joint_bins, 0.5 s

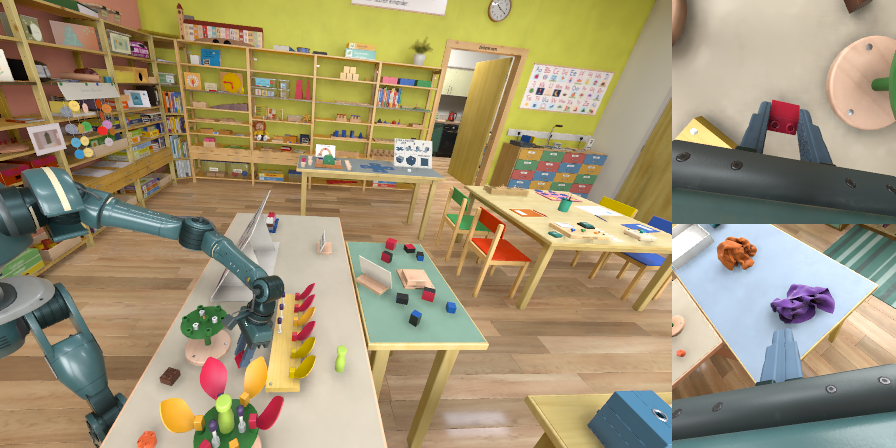R joints 22 72 29 122 -97 96 18, 410 -407 408, 76 12 -64, 15 -99 -1, 0. L joints 61 49 -62 54 -87 90 -107, 515 390 41, -12 -35 -93, -95 30 1, 31. Torso joints 340. Base. Camera 975 99 695, -51 74 -44, 79 60 9

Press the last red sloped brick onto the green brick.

128 128 128 128 128 128 128 0 133 143 137 146 133 122 194 0 128 128 128 128
